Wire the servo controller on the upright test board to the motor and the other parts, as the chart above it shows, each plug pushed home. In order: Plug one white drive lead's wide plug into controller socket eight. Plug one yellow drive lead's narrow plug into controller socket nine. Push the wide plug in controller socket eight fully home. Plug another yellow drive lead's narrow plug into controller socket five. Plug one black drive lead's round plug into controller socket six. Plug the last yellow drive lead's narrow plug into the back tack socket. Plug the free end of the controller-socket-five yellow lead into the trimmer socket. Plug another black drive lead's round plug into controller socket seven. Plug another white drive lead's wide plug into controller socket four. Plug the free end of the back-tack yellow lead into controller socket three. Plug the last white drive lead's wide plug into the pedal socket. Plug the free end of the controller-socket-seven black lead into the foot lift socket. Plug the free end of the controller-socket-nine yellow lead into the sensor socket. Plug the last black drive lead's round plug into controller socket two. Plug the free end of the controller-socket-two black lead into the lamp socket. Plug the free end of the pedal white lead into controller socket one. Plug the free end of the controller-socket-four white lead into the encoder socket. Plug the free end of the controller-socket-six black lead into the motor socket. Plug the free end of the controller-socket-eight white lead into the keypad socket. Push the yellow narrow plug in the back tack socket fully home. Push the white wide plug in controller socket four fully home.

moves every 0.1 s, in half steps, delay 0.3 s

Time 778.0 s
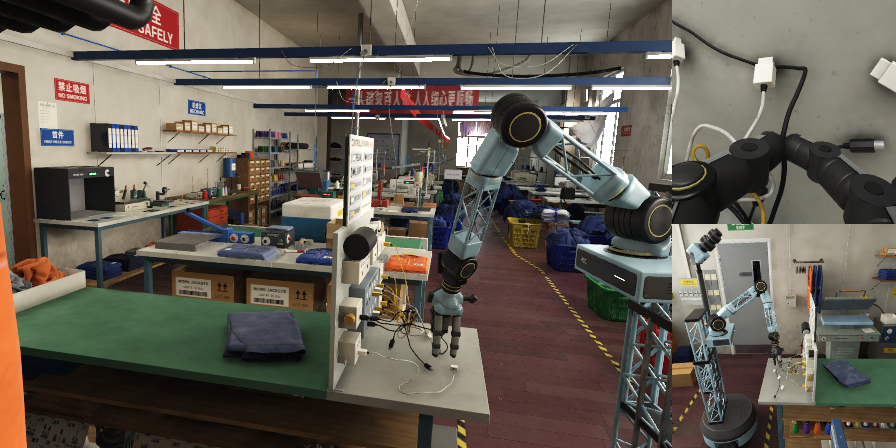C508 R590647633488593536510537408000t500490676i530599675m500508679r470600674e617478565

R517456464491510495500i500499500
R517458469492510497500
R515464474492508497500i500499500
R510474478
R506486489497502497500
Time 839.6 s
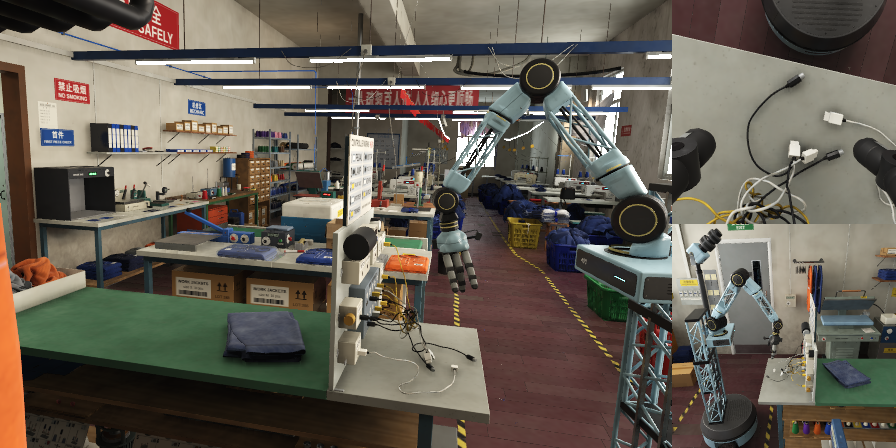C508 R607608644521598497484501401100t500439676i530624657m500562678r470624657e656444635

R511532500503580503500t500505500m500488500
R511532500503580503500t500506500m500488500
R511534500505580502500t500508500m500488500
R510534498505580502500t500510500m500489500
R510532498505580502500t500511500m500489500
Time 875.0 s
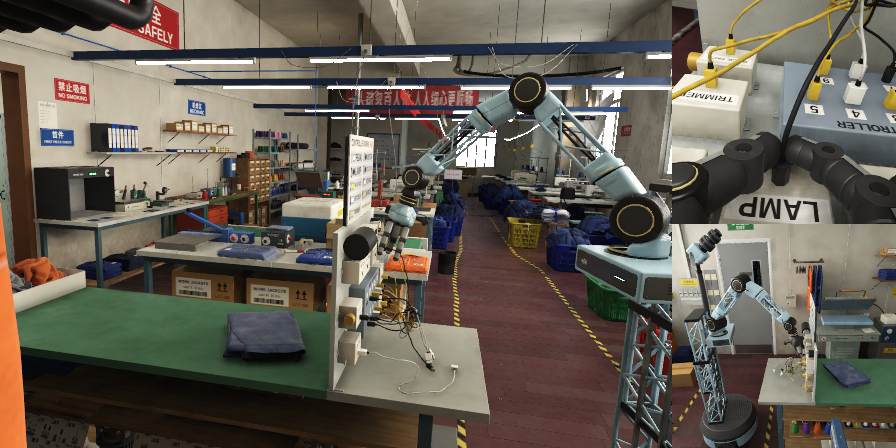C508 R554591690470595505485500401000t500486675i530599674m500509677r470597675e655452648

R485498500
R488498497
R493498494
R492496492
R490494491
R484494494
R479496496
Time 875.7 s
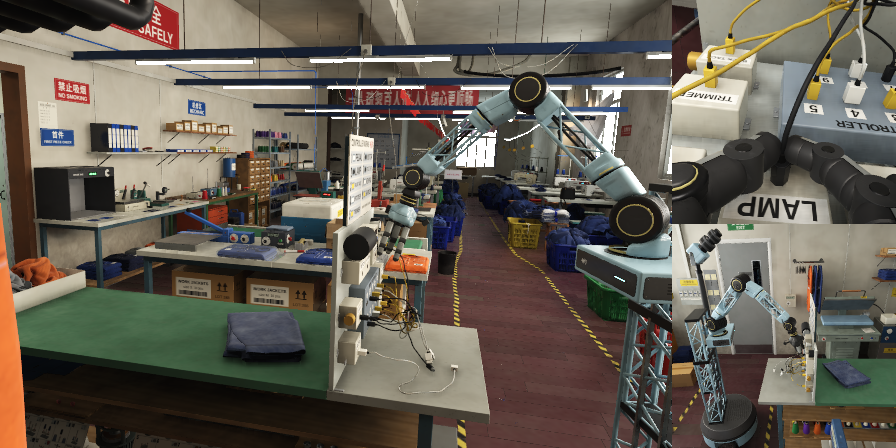C508 R554591690470595505485500401000t500486675i530595676m500508677r470595676e656452648

hold
hold
R485494496
R489494494t500520490i500501500
Rt500514493i500508496m500478488r500508496
R489496496t500503498i500517491m500496497r500520489
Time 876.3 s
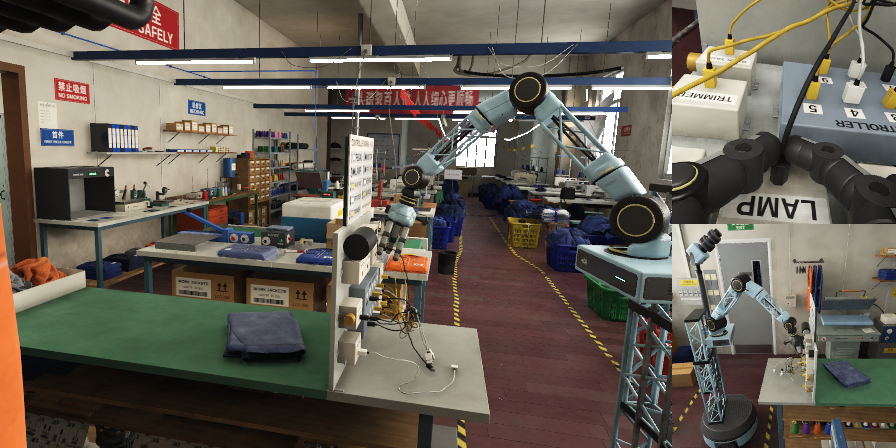C508 R554591690471595505484500401000t500486675i530595676m500508677r470595676e655452647

Rt500495500i500522487m500508501r500522487
Rt500495501i500521485m500511502r500519487
Rt500495501m500511502r500513490
Rt500497501m500505501
Rt500499500i500503497m500501500
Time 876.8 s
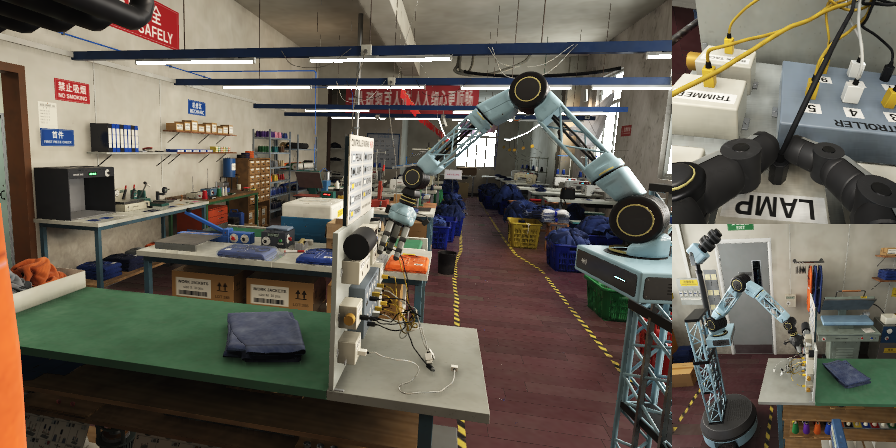C508 R554590689470595505485500401003t500484675i530611668m500510677r470612667e656452647

Ri500506495
Rt500501499
R500500500t500502499i500507493m500499500
R499500498i500503497
Rt500503500i500502498
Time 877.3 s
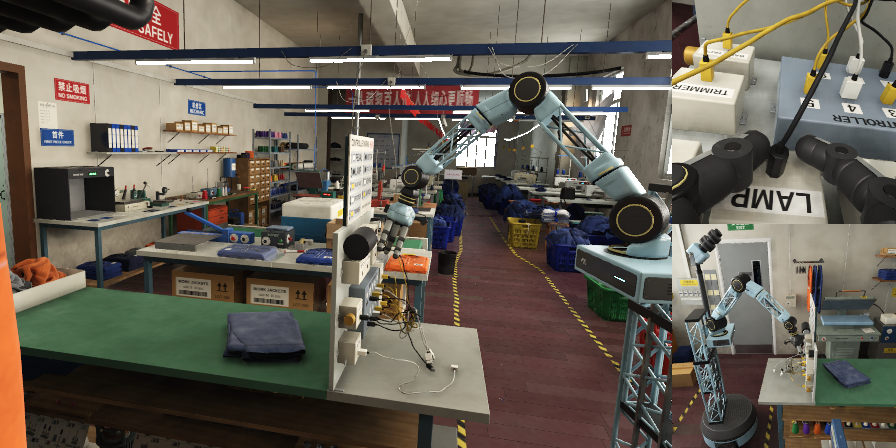C508 R552590689469595505486500401019t500477677i530618662m500519678r470625657e655452647

Rt500500499m500502500
R505498498t500499499i500504496m500503500
R514498496m500503500
R524494494t500499500
R532488493t500498500i500503497m500502500
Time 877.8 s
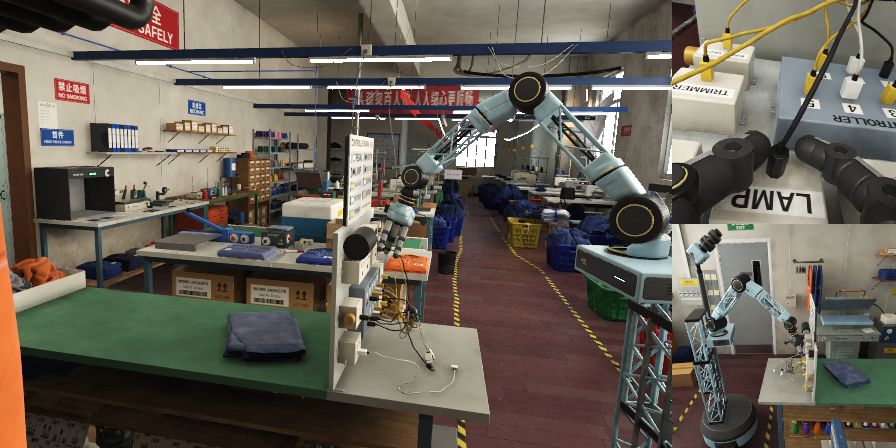C508 R553590689470595505486500401019t500477676i530622659m500520678r470625657e656451647

R541480489t500495501m500505500
R548476481499500498500t500492501m500508500
R553482466499504492500t500490500i500503497m500510500
R554494450498508486500t500488500m500511500
R551510432496508480500t500488500m500511500
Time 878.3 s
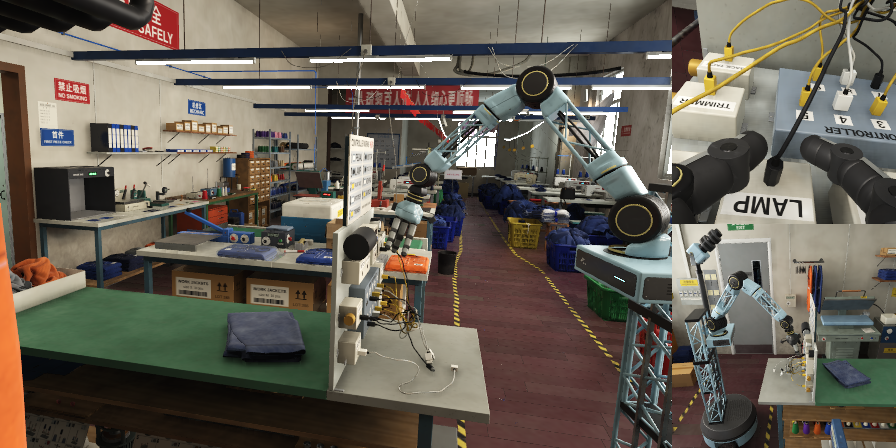C508 R562586686470595505486500401029t500473676i530621660m500525678r470625657e663445645

R552518420494510476500t500488500i500503497m500512500
R551522417493512475500t500488500m500512500
R553524416495512474500t500488500m500512500
R553524416492512473500t500488500i500503497m500511500
R553524416492512473500t500487500m500511500e476500460
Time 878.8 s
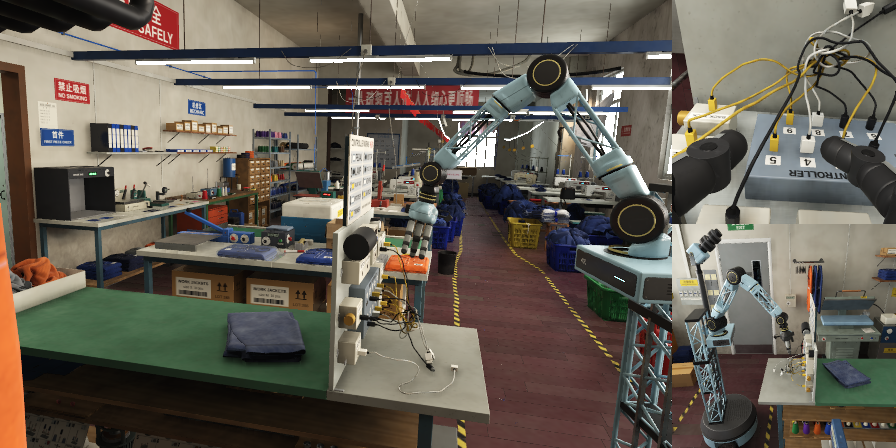C508 R577588668486599503477500403063t500456676i530619662m500542678r470625657e663440632

R551524417491512474500t500487500i500506495m500511500e475502463
R550524415491512475500t500487500i500507494m500512500e478504470
R550522419491512475500t500488499i500505496m500512499
R546520430490510478500t500489499i500503497m500511499
R532516449493508484500
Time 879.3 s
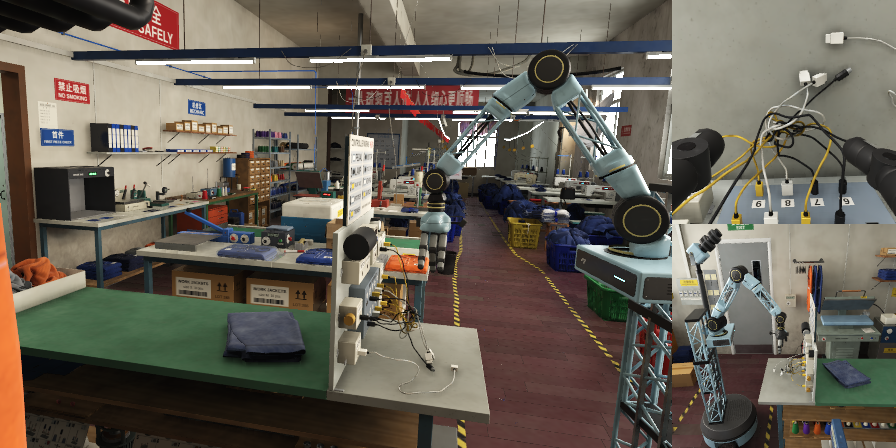C508 R591595646508600497467500406098t500438676i530622660m500560679r470625657e658439622

R520512467495506489500t500495500
R510506483m500501500
hold
hold
R500500500499500498500
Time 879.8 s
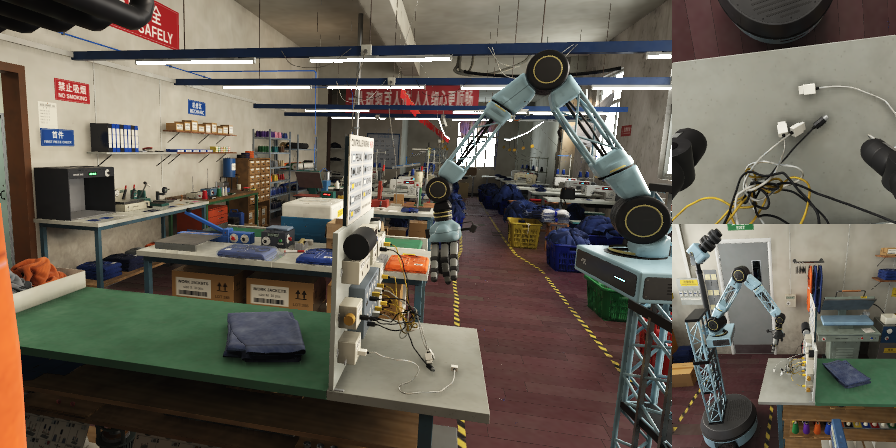C508 R599598634520598492461500408119t500428676i530625657m500570678r470625657e655440620

hold
hold
R502512495502508504500t500504500m500498500
R502530490503518507500t500507500m500494500
R504554485507532512500t500510500m500491500
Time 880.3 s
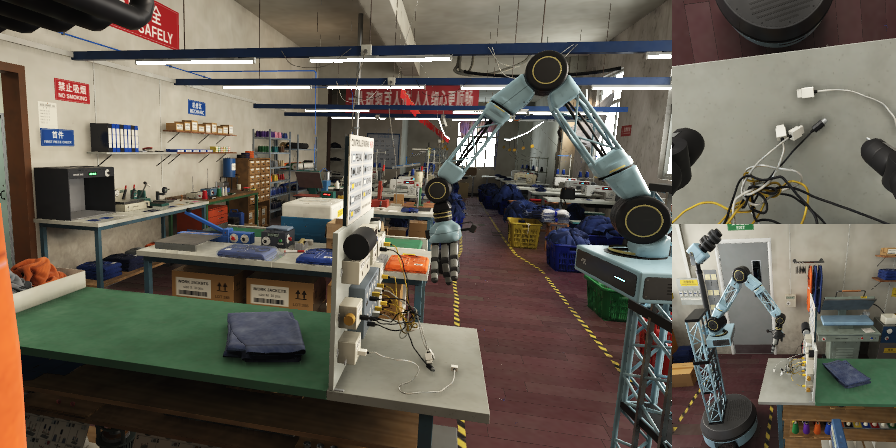C508 R599598634521597491461500408120t500427676i530625657m500570678r470625657e655440620

R506572478513542514500t500510500m500489500
R508586473516550517500t500508500m500489500
R508590468519552518500t500506500m500489500
R507586471519550514500t500505500m500489500
R506578473518546512500t500507500m500489500
